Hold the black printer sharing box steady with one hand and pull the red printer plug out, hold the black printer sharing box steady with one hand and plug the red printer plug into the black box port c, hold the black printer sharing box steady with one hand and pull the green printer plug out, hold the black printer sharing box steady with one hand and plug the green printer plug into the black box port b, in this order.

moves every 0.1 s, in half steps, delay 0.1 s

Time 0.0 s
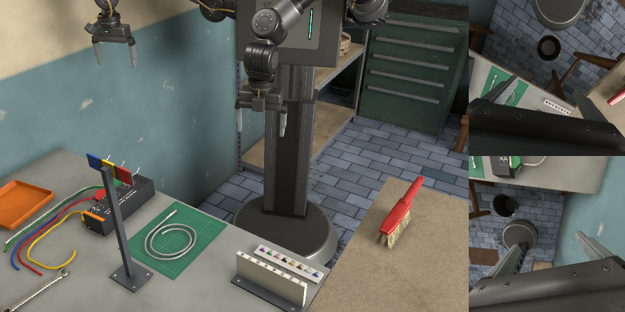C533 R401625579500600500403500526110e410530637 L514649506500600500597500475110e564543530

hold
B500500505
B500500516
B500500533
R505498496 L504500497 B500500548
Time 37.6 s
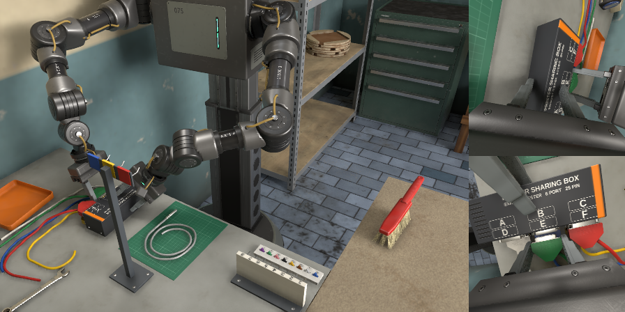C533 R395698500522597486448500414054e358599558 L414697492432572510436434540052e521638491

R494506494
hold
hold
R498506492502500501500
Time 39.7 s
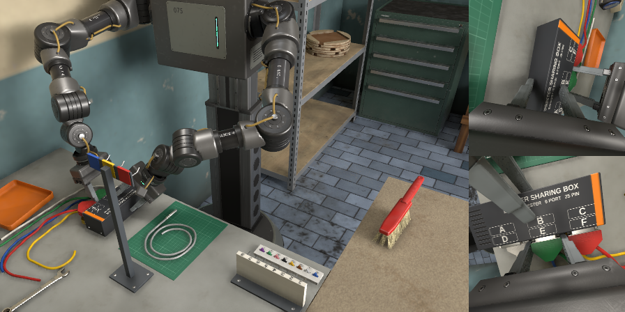C533 R396698498521597488449500414054e362599555 L414697492432573509436435540052e521638491

R504504489499502497500 L498552504
R498506492500502500500
R493506496502502501500 L499552502
R493506496
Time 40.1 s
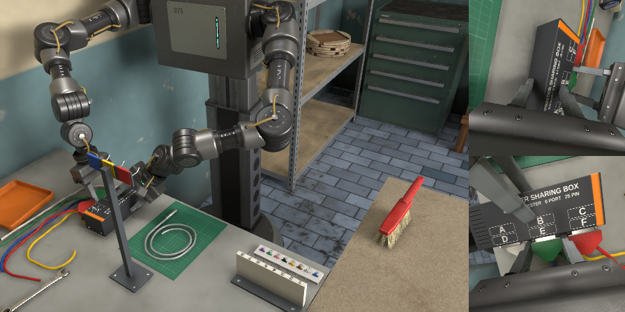C533 R396698498521597488449500414054e361599555 L414697492432573509436435540052e521638491

R491506495
hold
R490506497
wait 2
R493506496502502501510
R494506494
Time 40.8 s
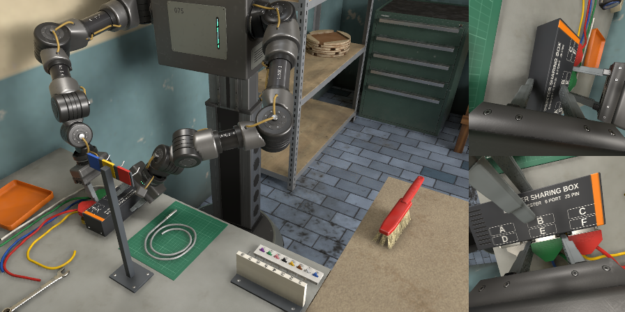C533 R396698498521597488449500414054e361599555 L414697492432573509436435540052e521637491

hold
R491506488500500500500
R486506492 L499552502
R480504496500500500492
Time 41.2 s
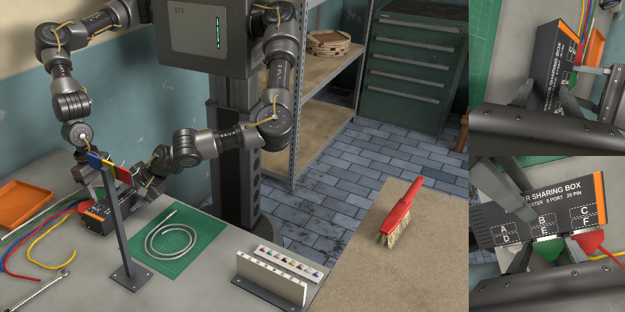C533 R397698499521597488449501414063e361599555 L414697492432573509436435540052e521638491

R473498499500502500500e487486507
R474492502
R480480503
R484466500500500500515 L499548502499500490518
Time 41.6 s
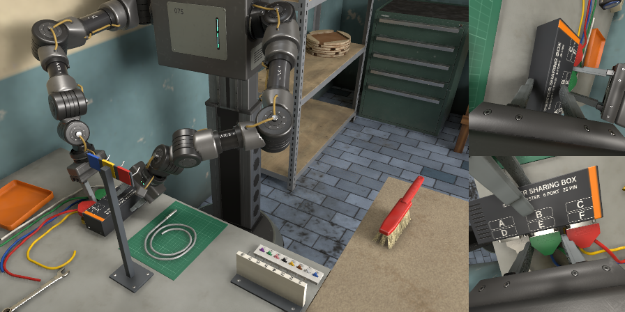C533 R394696500520597488448500414055e359596557 L414697492432573510436435540052e521638491

R485452499 L500538500
R487444500 L502522501
R488440500 L499484502
R488440505 L509452500
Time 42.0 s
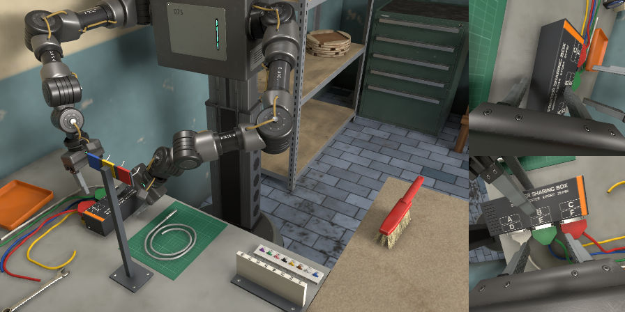C533 R391685500520597488448500414070e355588560 L415698492434575510434436540070e521637490

R492444507 L522422498
R496456507e496464507 L535420499
R501468503 L535430499
R500482500 L530450498
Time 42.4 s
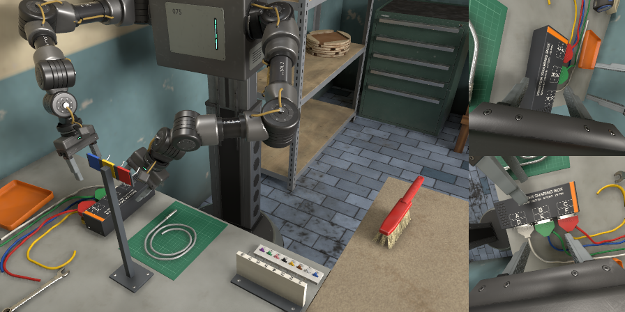C533 R390675501520597488448500414070e354581562 L420682491435576509433438541070e526629486

R498494499 L516474500
R497500501 L502490501
hold
hold
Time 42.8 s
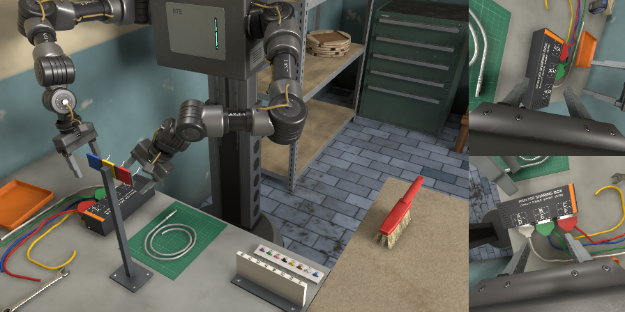C533 R389674501521597488448500414070e354580562 L422679491435576509433438541070e528627485

hold
hold
hold
R501500503
R504498505
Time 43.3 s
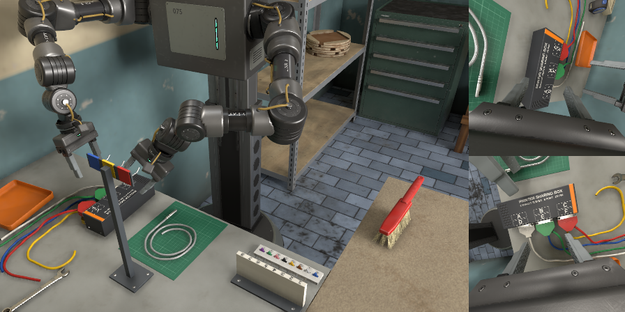C533 R390674501521597488448500414070e354580562 L422679491435576509433438541070e528627485

R504498505
hold
hold
hold
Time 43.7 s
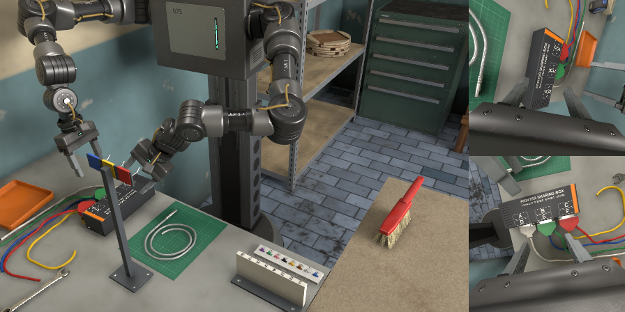C533 R390674502521597488448500414070e353580562 L422679491435576509433438541070e528627485

hold
hold
hold
hold
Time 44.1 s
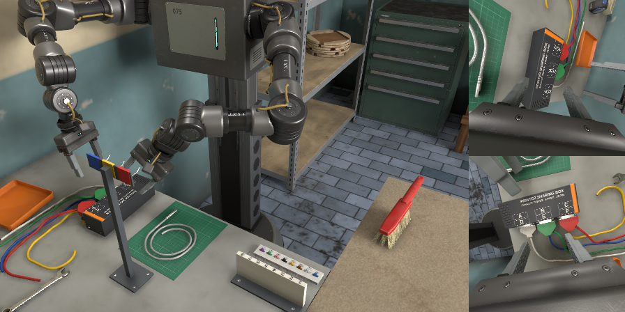C533 R390674502521597488448500414070e353580562 L422679491435576509433438541070e528627485

hold
hold
hold
hold
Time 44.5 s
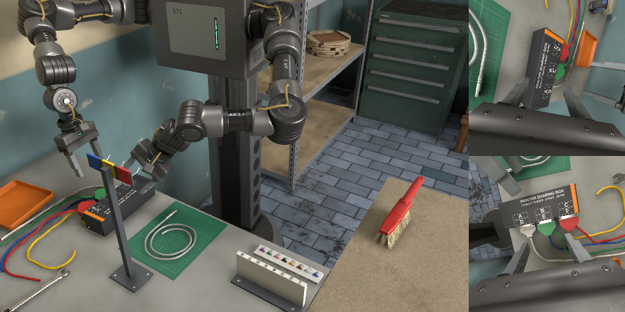C533 R390674502521597488448500414070e353580562 L422679491435576509433438541070e528627485

done
